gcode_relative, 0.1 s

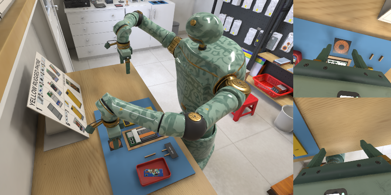R 467 -228 149, 0 0 -100, 0 -100 0, 110. L 642 167 43, 1 0 -100, -1 -100 0, 66. Base. Camera 686 597 667, -30 -68 -67, -92 38 3

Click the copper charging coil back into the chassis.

T2 G91 G1 X0.2 Y0.3 Z-4.7
